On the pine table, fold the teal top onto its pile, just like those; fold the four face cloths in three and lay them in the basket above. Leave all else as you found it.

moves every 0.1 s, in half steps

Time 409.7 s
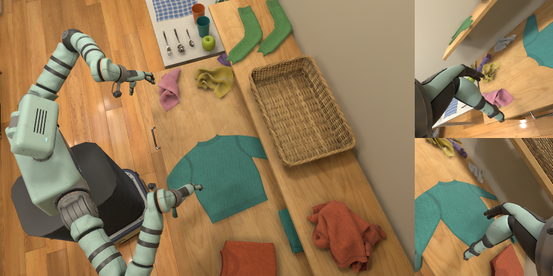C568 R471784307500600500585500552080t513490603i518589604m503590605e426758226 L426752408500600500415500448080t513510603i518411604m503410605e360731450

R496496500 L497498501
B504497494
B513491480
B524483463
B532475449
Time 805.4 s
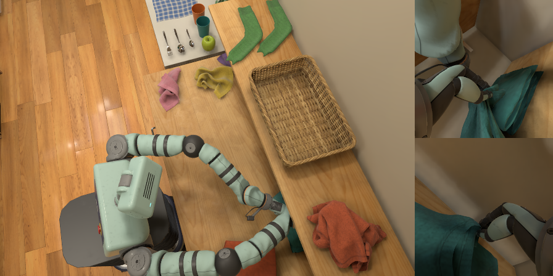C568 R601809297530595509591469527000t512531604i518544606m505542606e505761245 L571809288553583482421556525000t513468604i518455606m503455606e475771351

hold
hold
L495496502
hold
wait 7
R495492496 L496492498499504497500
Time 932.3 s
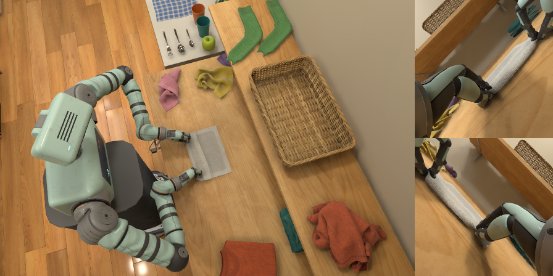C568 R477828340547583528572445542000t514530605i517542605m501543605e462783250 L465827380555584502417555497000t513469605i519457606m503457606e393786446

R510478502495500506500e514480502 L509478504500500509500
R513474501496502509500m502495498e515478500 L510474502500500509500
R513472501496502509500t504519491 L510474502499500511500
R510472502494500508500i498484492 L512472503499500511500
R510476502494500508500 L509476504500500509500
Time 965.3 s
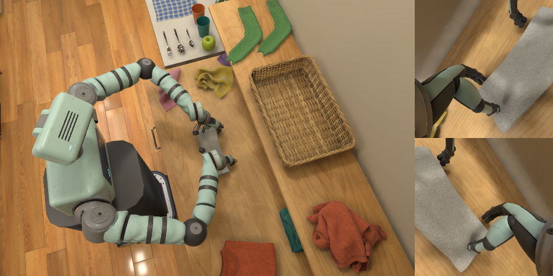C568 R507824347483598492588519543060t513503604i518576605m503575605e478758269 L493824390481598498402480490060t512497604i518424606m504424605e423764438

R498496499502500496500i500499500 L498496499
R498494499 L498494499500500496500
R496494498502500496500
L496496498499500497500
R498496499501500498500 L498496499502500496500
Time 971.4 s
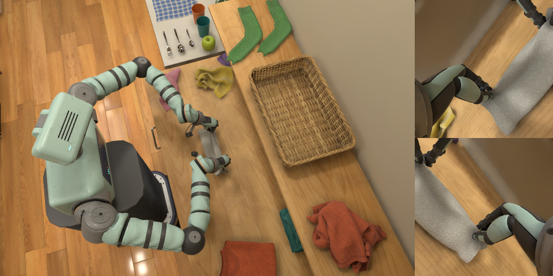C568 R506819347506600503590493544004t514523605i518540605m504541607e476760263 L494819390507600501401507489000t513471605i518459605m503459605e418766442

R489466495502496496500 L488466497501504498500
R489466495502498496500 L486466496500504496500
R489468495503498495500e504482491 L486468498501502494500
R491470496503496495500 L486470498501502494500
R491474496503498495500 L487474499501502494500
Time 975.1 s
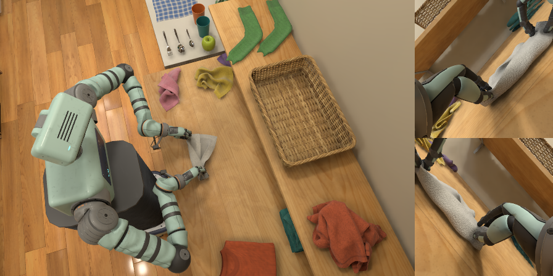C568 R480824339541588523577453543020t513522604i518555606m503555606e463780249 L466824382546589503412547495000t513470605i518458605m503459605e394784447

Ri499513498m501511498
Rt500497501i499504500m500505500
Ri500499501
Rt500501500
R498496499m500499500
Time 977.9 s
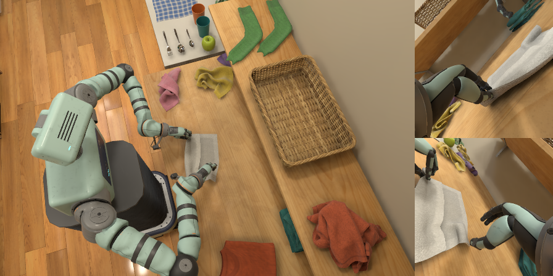C568 R489807334512598513568483571044t512511604i518568605m503568605e472744241 L466824382546589503412547495000t513470605i518458605m503459605e394784447

R483502499500508500500t500502500i500499500m500499500
R467508500500514500500t501507500i500496500m500498500
R459510499500516500500t500502500i500498500
R458510500500516500500
R458514500500518500500t500498500
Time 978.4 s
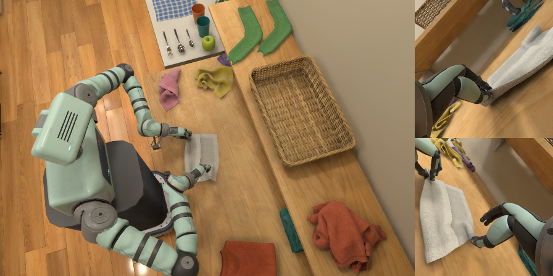C568 R481809334513598511576483563039t513514604i518565605m503566605e472751243 L466824382546589503412547495000t513470605i518458605m503459605e394784447

R456516500500520500500
R456516500500518500500
R456518500500518500500e499546530
R453522501498520499500e497554536
R452526500498522499500e488566536
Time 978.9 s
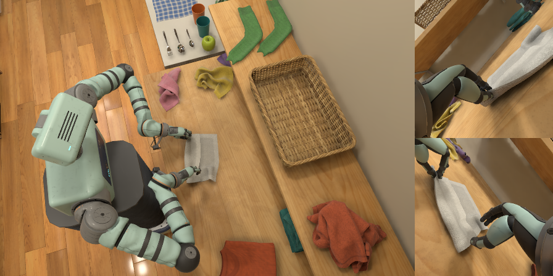C568 R469815334515598509586483548040t513513604i518566605m503566605e472764251 L466824382546589503412547495000t513470605i518458605m503459605e394784447

R452530500500522500500e479572532
R456530500500520500500
R470528499498514499500
R482526501
R491522500501502498500
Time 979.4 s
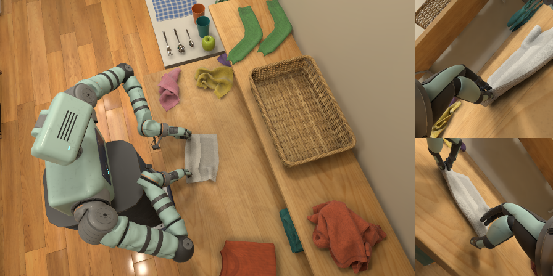C568 R460823334516599506592483534040t513513604i518566605m503566605e466780257 L466824382546589503412547495000t513470605i518458605m503459605e394784447

R497518501
R498514499
R500510500
R508504502e509488504
R515500505
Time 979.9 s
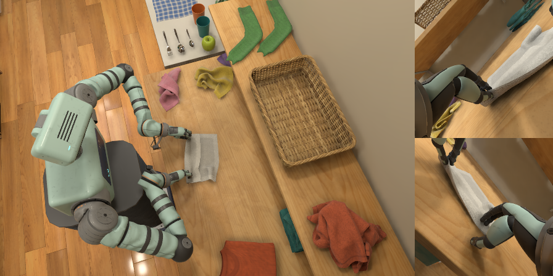C568 R460828334517598507592482534040t513513604i518566605m503566605e465781257 L466824382546589503412547495000t513470605i518458605m503459605e394784447

R519498507
R522498506
R520498505
R518500504
R516500503
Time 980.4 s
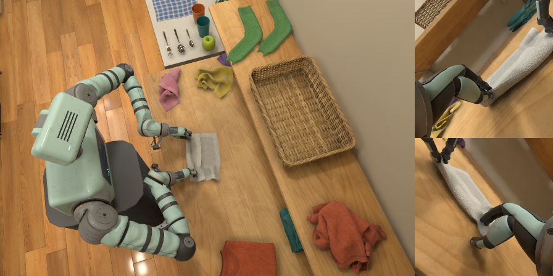C568 R466828336517598506592482534040t513513604i518566605m503566605e467778258 L466824382546589503412547495000t513470605i518458605m503459605e394784447

R514498504
R512500503
R512500503e508488506
hold
hold
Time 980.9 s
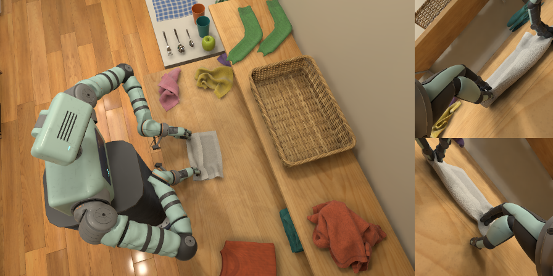C568 R470828337516598507592482534041t513512604i518566605m503566605e469775259 L466824382546588503412547495000t513470605i518458605m503459605e394784447

hold
R498500499500500500500
Rt500502500
hold
Ri500499500m500499500
R499496497t500505500i500495500m500495500
R499490497501500498500t500505500i500495500m500495500
R499484497t500505500i500495500m500495500
R499482497502500496500t500501500i500499500m500499500
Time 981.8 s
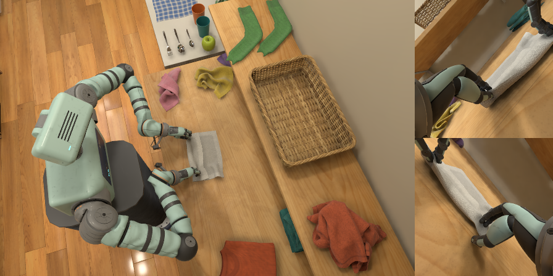C568 R470827337516598507592482534031t513517604i518560605m503561605e469775258 L466824382546589503412547495000t513470605i518458605m503459605e394784447

R500484496t500507499i500495499m500497499
R501488494502500496500t500502500i500499500m500499500
R504490495500500496500t500506499i500495499m500497499
R509494495501498494500t500499500i500501500m500500501
R511498494503496495500m500501500
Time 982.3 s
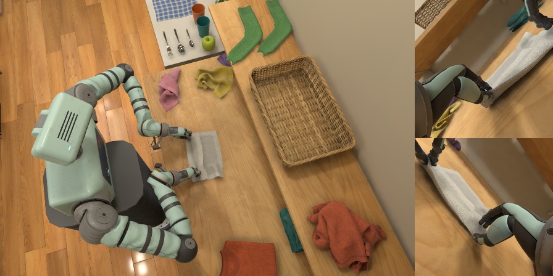C568 R471824336521598508591478534022t513522604i518556605m503558605e469774256 L466824382546589503412547495000t513470605i518458605m503459605e394784447

R511500496502494496500
R506502496502496496500
R501504498
R498508499
R498510499
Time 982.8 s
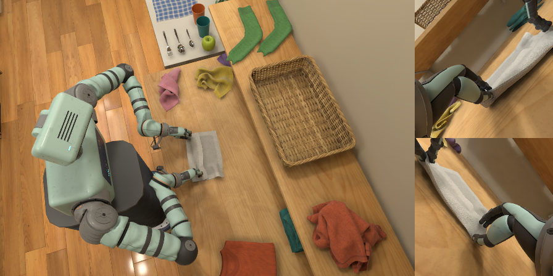C568 R473826335523597510590475536026t513520604i518558605m503560605e469773255 L466824382546589503412547495000t513470605i518458605m503459605e394784447

R498510499
R498512499e502498505
R498508499
hold
Rt500499501
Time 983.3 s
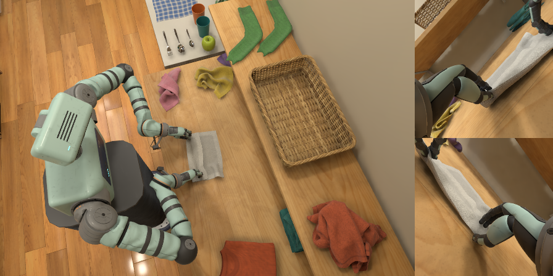C568 R473828335523597510590475536026t513521604i518558605m503560605e469773255 L466824382547588503412547495000t513470605i518458605m503459605e394784447

hold
Rm500499500
R500502500502500496500t500504500i500496500m500495500
R502502501503500493500
R503502499505500489500t500504500m500495500
R503502499504500486500t500503500i500496500m500495500
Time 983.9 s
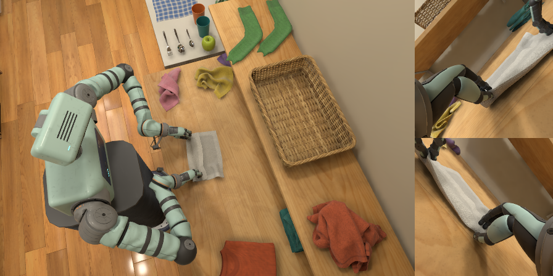C568 R474828336528595512588470536017t513525604i518555605m503555605e469774255 L466824382546589503412547495000t513470605i518458605m503459605e394784447

R503502499504500486500t500503500m500495500
R502504501506500487500i500496500m500495500
R502504501506502487500t500503500i500496500m500495499
R502504501506502487500i500496500m500494499
R502504501506500487500t500502501i500495500m500494500
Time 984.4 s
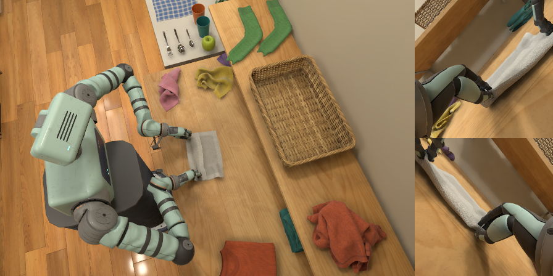C568 R475828336539591517584458534008t513529604i518550605m503549606e467778255 L466824382546588503412547495000t513470605i518458605m503459605e394784447

R503504499504500486500t500503501i500495500
Rt499503500i500494500m500494499
R502506501502500496500t499499500i500493500m500493499
Ri500492499m500497499
Rt500509498i499493497m501495498 L500498500
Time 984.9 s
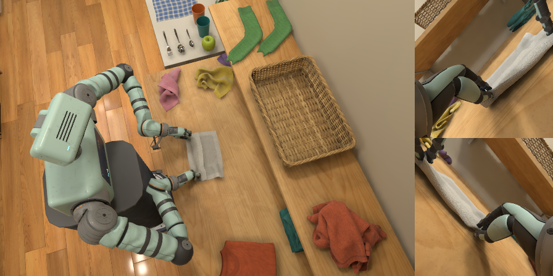C568 R475828336544588518582453533005t513528605i518545606m503546607e466779255 L466824382547588503412547495000t513470605i518458605m503459605e394783447

Rt501518494i499488495m501492496
Rt502527489i498482491m501489494
hold
hold
R503496499499498502500e510486502 L500490500499502502500
R506486501498496504500 L502484501
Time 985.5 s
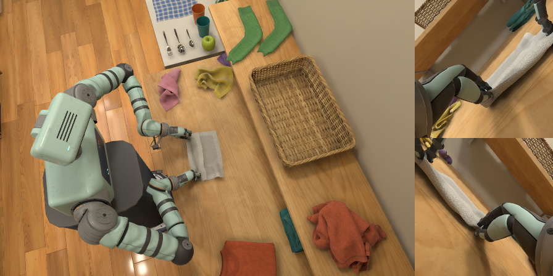C568 R475828336543588519582453533003t514531605i519546606m503547607e466778255 L466823382546589502411546495000t513470605i518458605m503459605e394783447

R510476502497494505500 L505480503500500504500
R510470502497494505500t502525489 L504480500
R508468502497494505500 L504476500500500504500
R510466502498496504500 L505476503499500506500
R512466503497496505500e518460499 L509476504499500506500
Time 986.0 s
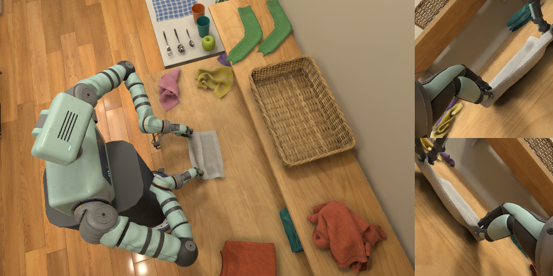C568 R478821337538591519582458539003t514531605i519546606m503547607e470770254 L468818383542591502409542495000t513470605i518458605m503459605e396780448

R515466505497494505500 L510474502499500506500
R517466506497494505500 L511474501499500506500
R518468504497496505500 L510474502499500506500e521478503
R518468504496496505500 L512474503501500507500
R518470504496498505500 L512476503501500507500
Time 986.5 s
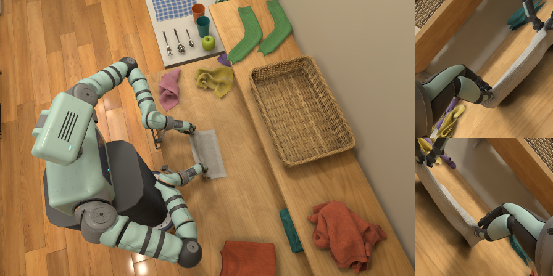C568 R483813338532593517582464544003t514531605i519546606m503547607e474759253 L471812384536593502407536495000t513470605i518458605m503459605e401775449

R517472506497498505500 L512478503499500506500
R515474505497498505500 L512478503
R516478503497498505500e507464503 L510480502500500504500
R514480504498498504500 L508482502500500504500
L504488502
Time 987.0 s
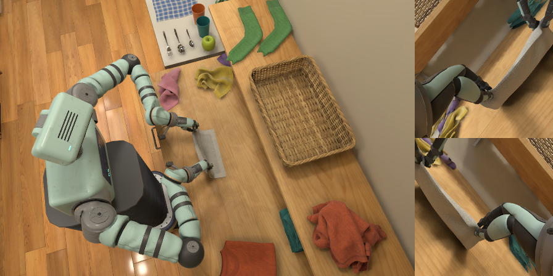C568 R488807340527595516583469546003t514531605i519546606m503546607e476751253 L474807385531595502405531495000t513470605i518458605m503459605e404770450

R500494500 L500494500
hold
hold
hold
hold
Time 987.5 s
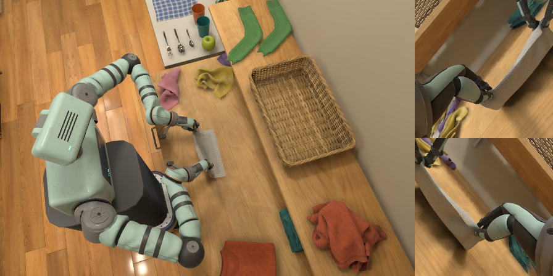C568 R488807340527595516583469546003t514531605i519546606m503546607e476750253 L475807385531595501405531495000t513470605i518458605m503459605e404770450

R508480502501500498500 L508480502
R520462505502500496500 L520462505500500496500
R523454506503500495500 L525454507501500494500
R525450507503500495500 L525450507501500494500e516470503
R527446508503500493500 L524446509501500494500e515468505
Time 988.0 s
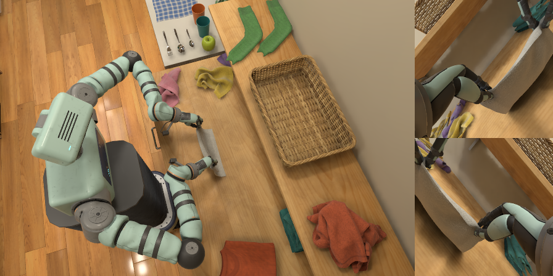C568 R494798341530594517582465545003t514531605i519546606m503546607e477745252 L480798386534594502406534495000t513470605i518458605m503459605e407765451

R526442505503500493500 L526442510502500492500e514470504
R525438507505500494500 L527438508500500491500e513472501
R525434507506500492500 L525434507501500489500e513468501
R523432506504500491500 L523432506501500489500
R522430506504500491500e497462497 L522428506501500489500
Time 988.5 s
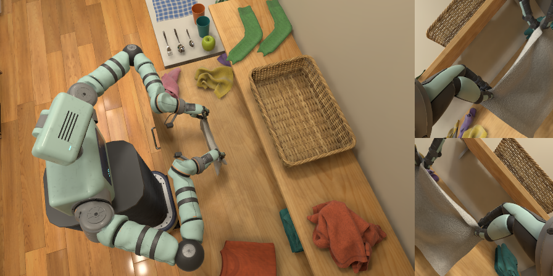C568 R501781344537591521579458544003t514531605i519546606m503547607e476735251 L488781389542591502409542495000t513470605i518458605m503459605e411756452

R522426506506500492500i497481491e495460496 L522426506501500489500
R522424506507500490500e495464496 L521424507501500489500
R520424505505500489500 L519424507501500489500
R518422504505500489500m501488494 L520424505501500489500
R518424504507500490500 L517424506501500487500
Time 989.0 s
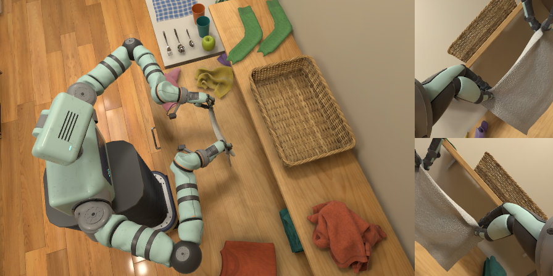C568 R507763345544587525576450542002t514531605i519546606m503547607e475725250 L494763390549587502413550496000t513470605i518458605m503459605e413747452

R516426503507500490500 L515426505501500487500
R514426504505500489500 L514426504501500487500
R512428503506500487500e493472501 L512428503501500487500e505470498
R512432503508500488500 L512432503500498487500e506472496
R510434502508502488500 L510436502500498485500
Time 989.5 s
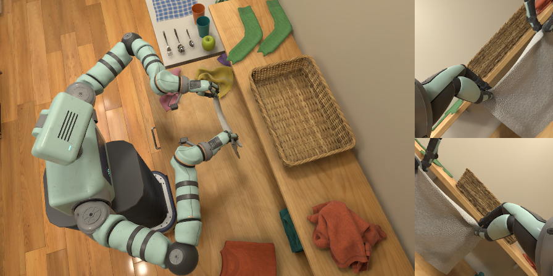C568 R513741347553580530570439538002t514532605i519546606m504547607e473718249 L499741392560580503420560495000t513470605i518458606m503459605e415739451

R508440502506502487500 L508440502502498486500
R508444502506502487500 L507442503502498486500
R506448501508502488500 L505446503500498485500
R504452502508502488500 L504454500500500487500
R500470500 L501472498
